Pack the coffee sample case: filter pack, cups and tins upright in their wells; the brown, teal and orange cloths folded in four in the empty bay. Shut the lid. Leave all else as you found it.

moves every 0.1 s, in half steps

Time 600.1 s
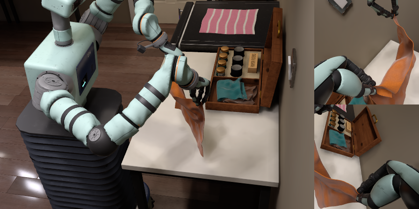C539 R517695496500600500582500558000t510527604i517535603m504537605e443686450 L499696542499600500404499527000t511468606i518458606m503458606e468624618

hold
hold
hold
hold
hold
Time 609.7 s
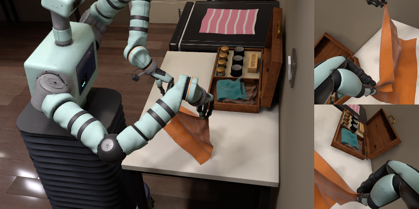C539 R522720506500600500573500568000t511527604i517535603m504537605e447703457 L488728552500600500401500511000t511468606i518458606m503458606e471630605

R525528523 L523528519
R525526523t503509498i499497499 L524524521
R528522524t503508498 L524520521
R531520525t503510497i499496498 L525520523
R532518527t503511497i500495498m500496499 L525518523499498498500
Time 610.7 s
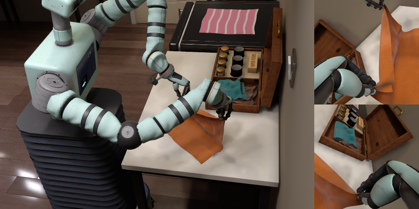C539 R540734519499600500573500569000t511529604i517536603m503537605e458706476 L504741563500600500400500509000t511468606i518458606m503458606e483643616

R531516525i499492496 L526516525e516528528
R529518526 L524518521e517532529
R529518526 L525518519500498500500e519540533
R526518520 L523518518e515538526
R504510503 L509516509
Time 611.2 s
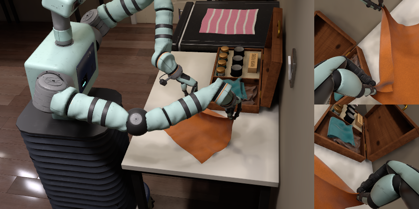C539 R549740526499600500573500569000t511529604i517535603m503537605e464704489 L512747568500600500400500508000t511468606i518458606m503458606e487651624

R478502489 L491510496
R473498482t503513496i499493497 L483504489
R478494484t503515495i498492496 L484500490
R487494493t503512496i499494497m501496498
Rt503507498i500497499m501498499
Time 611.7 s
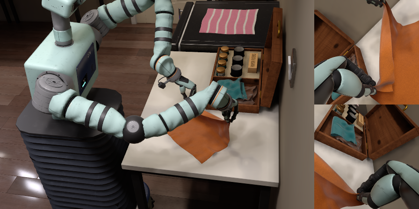C539 R545740523500600500573500569000t511529604i518535603m502537605e461707482 L509749567500600500400500508000t511468606i518458606m503458606e488653622

Rt502506498i499498499
hold
L497496499
hold
R496496497 L496496497
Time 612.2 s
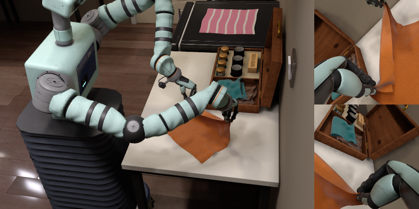C539 R545741523500600500573500569000t511528604i517536603m503537605e461707482 L510749567500600500400500508000t511468606i518458606m503458606e488653622

R496496497
hold
hold
L497496499
hold
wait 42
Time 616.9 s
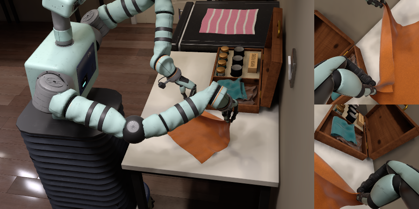C539 R545741522500600500573500568000t511528604i517536603m503537605e461707482 L509749567500600500400500508000t511468606i518458606m503458606e488653622

R491498496501500497500 L495498498
R482500491503500496500 L489500497500502500500
R474504484505500493500 L482500491
R468508478507500492500 L478502487500504500500
R463510476507498492500t503508498i500496498 L475504486
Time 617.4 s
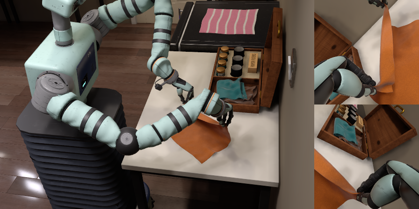C539 R539742519506600504573493568000t511528604i517536603m503537605e455713475 L506750564500600500401500510000t511468606i518458606m503458606e488653620

R462512479506498490500t503509497m501497498 L473506487500504500500
R464516478508498489500t503511497i499494497m501496498 L472510485500504500500
R466518477510498488500t503513496 L472510485500504500500
R467520479510496488500t503514495i498493496m500495497 L472512485
R467522479509496486500t503512496i498494497 L472514485500502500500
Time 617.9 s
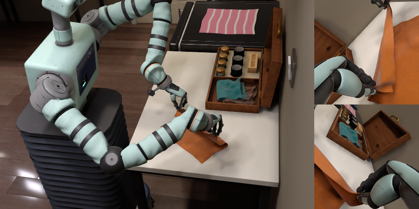C539 R530748512517598512569480569000t511529604i517536603m503537605e443723465 L499753560500600500401500513000t511468606i518458606m503458606e489656614

R468524481509496486500t503514495i498493496 L473514487500504500500
R470524482510496488500t503512496i500493497 L473516487
R470526482508496489500t503510497i500494497m501497498 L476516488e506526486
R471528483507498487500t502505499i500497499m501498499e456536498 L476518488500502500500e510536493
R474526484507498487500 L477518489e507536487
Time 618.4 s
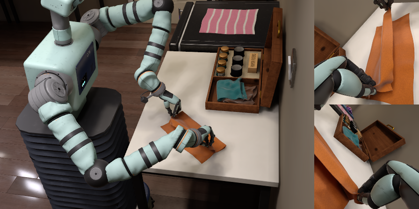C539 R522756507529594520564466569000t510529604i516536603m503537605e429732461 L492759556500600501401500516000t511468606i518458606m503458606e490662608

R477528485506496490500t503506498 L479518490498502501500
R483518489505496493500 L486510491
R488512495 L489506497500502500500
R493504499501500497500t502506499
L496498502
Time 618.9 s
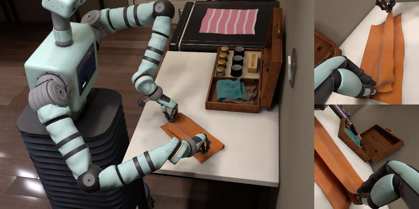C539 R519760505533591523561460569000t511528604i517536603m503538605e422738460 L489761554500600500401499517000t511468606i518458606m503458606e490666605

hold
hold
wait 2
R497496504 L500498504
R498498505
R500498504
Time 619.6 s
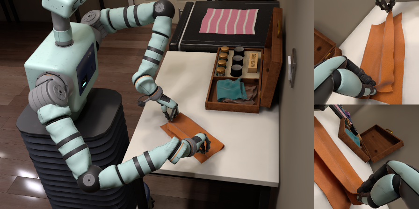C539 R520760505533591523561460569000t511529604i517536603m503538605e422738460 L489762554499600500401499517000t511468606i518458606m503458606e490666606

hold
hold
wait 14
R496498502 L496498502
R496502500 L496502502
R495506498 L494504501
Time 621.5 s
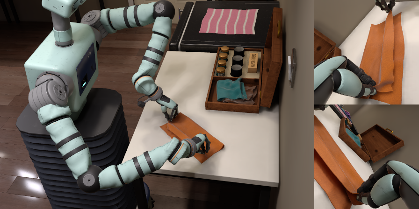C539 R519761505533591523561460569000t511529604i517536603m503538605e422738460 L489762554499600500401499517000t511468606i518458606m503458606e491666606

R492510497 L491506500
R492512497 L491508500
R494514496 L494510501e505524504
R495514498 L494510501e507528510
R496512500 L496510502e506530512
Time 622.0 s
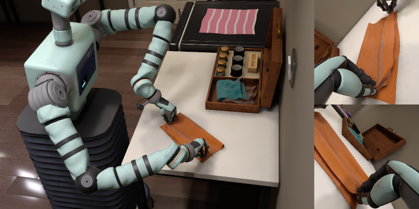C539 R518766504533591524561460569000t511529604i517536603m503538605e420740461 L487766554499600500401499517000t511468606i518458606m503458606e491671605

R497508499 L496508502
R498502501 L497502504
R496502502 L496500502
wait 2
L499498503
Lt503477492i498514494
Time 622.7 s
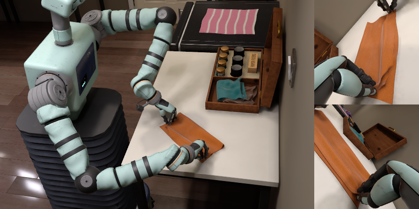C539 R518767504533591523561460569000t511529604i517536603m503538605e420740462 L487767554499600500401499517000t511468606i518458606m503458606e492674606

R498496501t502505499i501501500m501501499 Lt503483494i499509496m500503498
R496496500t502504500i501507502m500505500 Lt502490497i499504498m500501499
R492496497t502498500i501516502m500513500 L498500501t501502499i499492501m500493500
R491496496t502503500i500512503m500507500 Lt501496498i499497500m500499499
R491496496t502497500i500514500m500509500 L497496504t502500498i500492499m500494500
R491494496t500499500i500504499m500503500 L497494504t501498499i500495499m500499500
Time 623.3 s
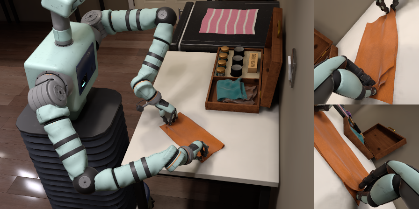C539 R516767502533591523561460569007t513530604i518549606m503548605e418740461 L487767554499600500401499517001t512468605i517455606m503454605e492674606

R489492497t500493500i500507499m500507500 L498490501t501505499i500489497m500494500
R487490496t500498500i500501500m500502500 L498484501t500503500i500496500m500498500
R488486495t500493500i500506500m500507500 L498480501t500508500i500494500m500493500
R488480495t500497500i500502500m500503500 L499476503t500505500i500498501m500496500
R492472497t500494500i500505500m500506500 L500472504t500509500i500493500m500492500
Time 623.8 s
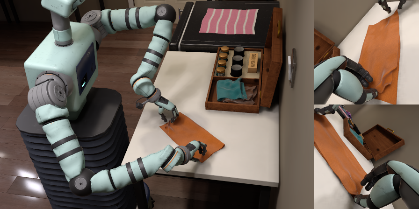C539 R513764500533591523561460569021t513523604i518556605m503556605e415739458 L487763554500600500401499517016t513474604i518446605m503446605e492670607

R496464500t500498500i500502500m500502500 L502468504t500503500i500498500m500497500
R498458501t500496500i500504500m500504500 L503462505t500506500i500495500m500494500
R502458504t500498500i500502500m500502500 L503460505t500503500i500498500m500498500
R504458507t500497500i500503500m500503500 L505462504t500504500i500496500m500496500
R504462507 L504466507
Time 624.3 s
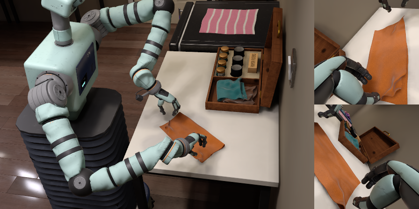C539 R513755500533591523561460569029t513519604i518560605m503560605e417735455 L488754555499600500401499517027t513481604i518441605m503441605e491663611

R503478505 L503478505
L499492503
R498496501
hold
L498498501
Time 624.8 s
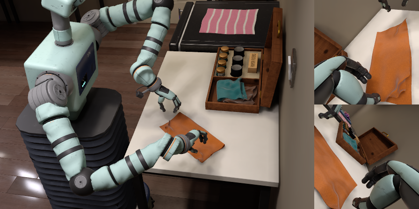C539 R514751501533591523561460569032t512517604i518561605m503562605e418733454 L489751555499600500401499517031t512482604i518439605m503438605e490661612

L496500497500504500500
L496504493501510502500
L495508487501518506500
L495510482502524508500
L494512480503526510500
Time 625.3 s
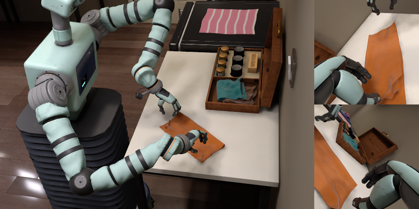C539 R514751501533591523561460569032t512517604i518561605m503562605e418733454 L488753552496600502405495529031t512482604i518439605m503438605e491663613

L492514480503526510500
L492514480503528510500
L494514479502528508500e503512496
L493516481502524508500e502510495
L493516486501520506500e503516496
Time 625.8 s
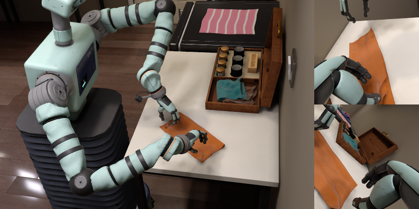C539 R514751501533591523561460569032t512517604i518561605m503562605e418733454 L486758546488599508416486552031t512482604i518439605m503438605e492667612

L493518495502512504500e504522498
L490524503e504526495
L491524505
L490524507
L488512511
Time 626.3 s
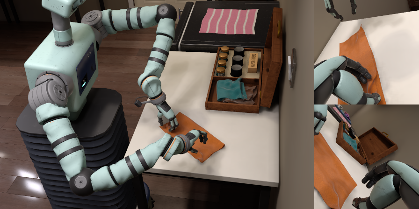C539 R514751501533591523561460569032t512517604i518561605m503562605e418734454 L484765546487599509419484556031t512482604i518439605m503438605e493673611

L485504514
L486500516
L486498516
L486498516
L485498514
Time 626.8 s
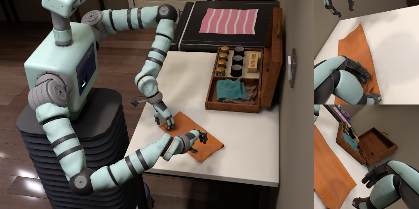C539 R514751501533591523561460569032t512517604i518561605m503562605e418734454 L481766549487599509419484556031t512482604i518439605m503438605e493674613

L487498514
L486498516
L486498516
L486496516
L486492516497502499500
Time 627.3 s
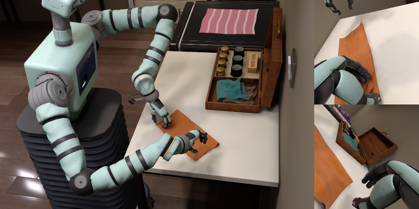C539 R514751501533591523561460569032t512517604i518561605m503562605e418734454 L477766553487599509419484556031t512482604i518439605m503438605e493674615

L486486516496504497500
L489472514497506495500
L495460512495510491500t500501500
L509456504493514490500e496468527
L523454497492516493500i500499500e493462530
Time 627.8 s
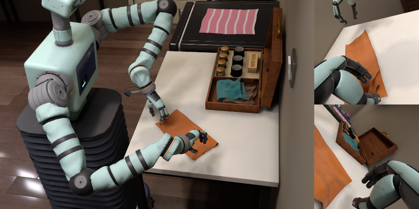C539 R514751501533591523561460569032t512517604i518561605m503562605e418734454 L477758556494600505423492563032t512483604i518439605m503438605e493669620

L531456495492516493500
L535458493494514492500
L529468494495512496500
L518478495496508497500
L508486498
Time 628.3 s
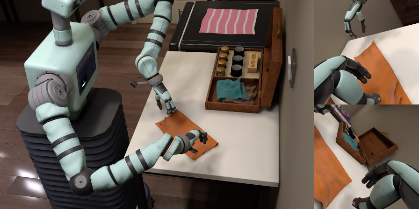C539 R514751501533591523561460569032t512517604i518561605m503562605e418734454 L485749554499600500431499573033t512483604i518438605m503438605e491662628

L501494502499500498500
hold
hold
R496496502499506503500 L505498497500502500500m500499500
R496496500500512504500 L512496492500504500500
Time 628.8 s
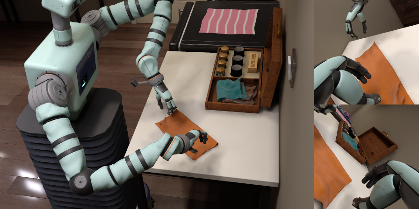C539 R514751501533592523562461568032t512517604i518561605m503562605e418733454 L486749553500600500432500573033t512483604i518438605m503438605e491662628

R493496499500520504500 L519496488500506500500
R491494500499528507500t500499500 L527496482500510500500t500501500
R491494500498530510500 L530496480500510500500
R490496498498532510500i500501500m500501500e496512509 L532494479499510498500
R491494500500532509500 L535494480499510498500
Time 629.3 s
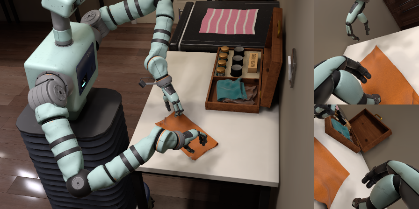C539 R512751500530594514580467549032t512517604i518562605m503562605e416735454 L494748548500600500438500578034t512484604i518438605m503437605e491661626

R491494500500532509500 L533494481498510501500i500499500e499492480
R491496500498532510500 L532494479498510501500
R492496502498532510500t500499500 L532494479499510498500
R493494504500534509500 L532494479499512498500
R493496504500534509500i500501500 L532496479500510500500
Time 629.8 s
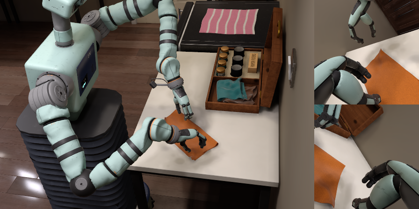C539 R510751499525597505594475522034t512516604i518562605m503563605e417739458 L503748542500600500447500585034t512484604i518437605m503437605e490658620

R495498503498532510500 L532496479500510500500
R496498505498532510500 L530498480500510500500
R494498505500532509500 L529502478499512498500
R494498505500532509500m500501500 L528506476500512500500
R495498507501532511500e516506523 L531508473500514500500e487496435
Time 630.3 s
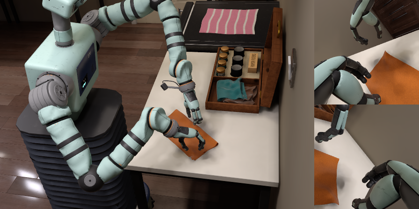C539 R509751500516599499598484491035t512516604i518563605m503563605e422743466 L512749535499600501456499590034t512484604i518437605m503437605e487655607

R496500509503532510500e521514545 L533510467498514496500t500501500m500499500e511542481
R497502511502532508500 L528514468498514496500e530582518
R497502513502534508500 L528518472500516500500e528596524
R498502514503532510500 L529516474500516500500e520596512
R498504514503532510500t500499500 L527518473499514498500e510586497
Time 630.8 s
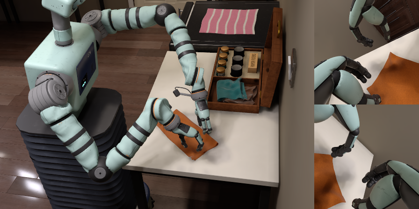C539 R508752502508600499593492463035t512516604i518563605m503564605e427747479 L520753526499600501468499595035t512485604i518437605m503436605e492673607

R498504514502532508500 L526516471499514498500e500574487
R497502513502530508500 L522514473499514498500
R498502510501522506500e517500538 L517512480499510498500
R500500509500514504500e513496516 L510508488497506499500
R498498505e509496504 L502502495
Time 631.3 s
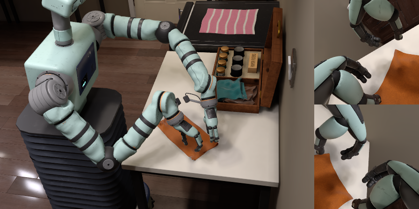C539 R508754505500600500580500440036t512515604i518563605m503564605e431749491 L527758519500600500480500598035t512485604i518437605m503436605e491688602

L499498498
L498496501
hold
hold
L497502504
L497510504
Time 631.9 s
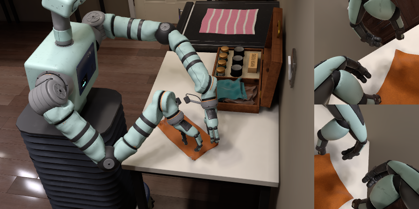C539 R508754505500600500579500439036t512515604i518563605m503564605e432749492 L527758519500600500480500598035t512485604i518437605m503436605e491689602

L497518504
L497524504
L499524503
L496520502
L496514502
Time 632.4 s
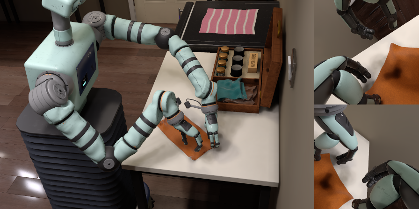C539 R508754505500600500580500439036t512515604i518563605m503564605e432749492 L527765519500600499480501598035t512485604i518437605m503436605e490694601

L497510504
L497508504
L498508501
L498504501
L496502502
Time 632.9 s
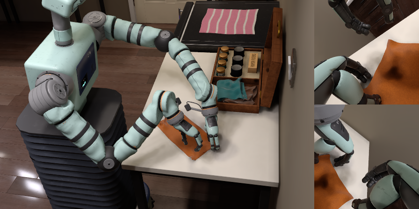C539 R508754505500600500580500439036t512515604i518563605m503564605e432749492 L527768519500600500480500598035t512485604i518437605m503436605e490697601

Lt500500501
hold
Lt500501501
hold
Lt500499500i500502500m500502500
Lt500496499
L496500505t500497500m500502500
L496500506t500498500i500500501
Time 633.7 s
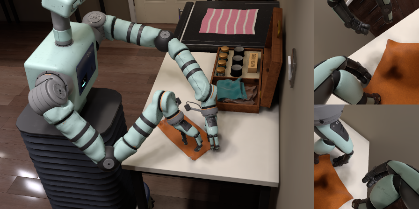C539 R508754505500600500580500439036t512515604i518563605m503564605e432749491 L527768520500600500480500598031t513482604i518439605m503438605e490697601

L496500506500500500500t501493499i500503500m500502499
L496500506t500497500i500504500m500505500
L496500506t500496499m500502499
Lt501491498i500506498m500503499
L497500504t501485496i500510498m500505499
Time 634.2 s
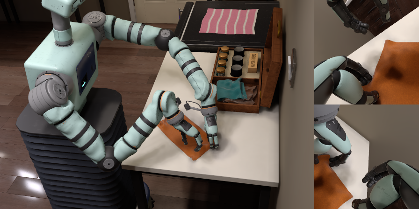C539 R508754505500600500580500439036t512515604i518563605m503564605e432749492 L527768521500600500480500598021t513476603i518443605m503442604e490696602

L496500506
hold
L496498506t500494499i500504499m500504500
L496498506i500504499
L496498506t500495499i500505499m500504500
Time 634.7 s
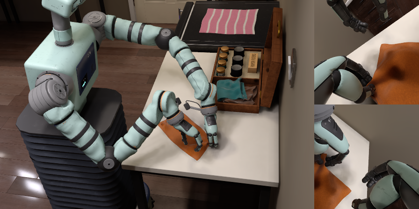C539 R508754505500600500580500439036t512515604i518563605m503564605e432749492 L527769522500600500480500598004t514465601i518450604m503447604e491696604

Lt500494498i499506498m501504499
L496500506i499507498m501504499
L496500506t500493498m500504499
hold
Lt501493498i500507498m500504499
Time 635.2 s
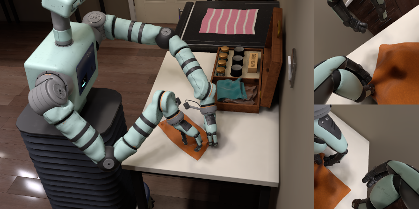C539 R508754505500600500580500439036t512515604i518563605m503564605e432749492 L527768523500600500480500598002t514464602i518451604m503449605e491695605

hold
Lt501493497i500508497m501505498
Lt501492497
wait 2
R503504505
R508514507500498500500
R514522511500494500500
R519528515500494500500
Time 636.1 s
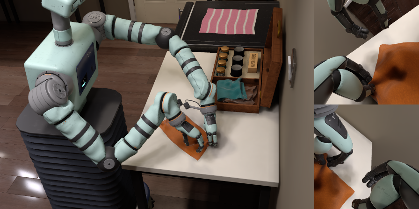C539 R510757507500600500581500441036t512515604i518563605m503564605e432748490 L527768523500600500480500598001t514464602i518451604m504449604e491695605

R519532515500494500500
R516530514500492500500
R509520509
R503512505
R499510503
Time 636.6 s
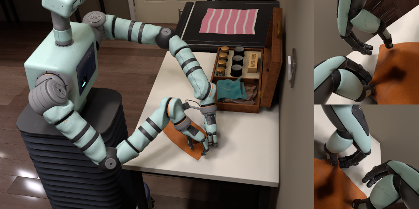C539 R514765509499600499583500445036t512515604i518563605m503564605e433747488 L527768523500600500480500598001t514464602i518451604m504449604e491695605

R498512501
R498512501
R498508501
R500506500e502494490
hold
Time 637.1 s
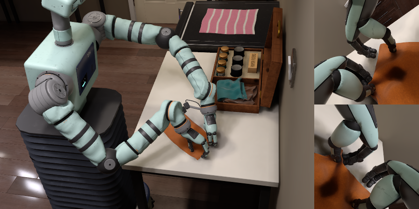C539 R514768509500600499583500445036t512515604i518563605m503564605e432747487 L527768523500600500480500598001t514464602i518451604m504449604e491695605

R498500501
hold
Rt501500500
hold
Rt501502500i500498500m500498500
R497500504t501504500
Rt500502500
